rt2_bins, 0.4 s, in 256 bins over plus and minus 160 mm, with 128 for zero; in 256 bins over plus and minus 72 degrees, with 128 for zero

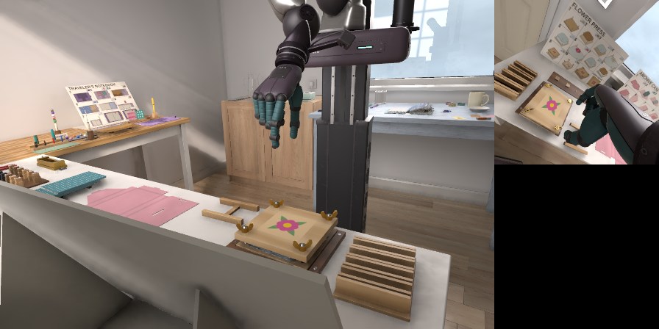R 432 -13 193, 0 0 -100, 99 -11 0, 39, tips 15 10 124, 15 84 125, 6 44 74, -10 40 66, -22 40 59. Base. Camera 974 199 331, -83 -46 -31, -46 88 -6

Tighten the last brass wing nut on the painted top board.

1 128 128 128 128 128 128 151 128 128 128 128 128 128 128 128 128 128 128 128 128 128 128 128 128 128
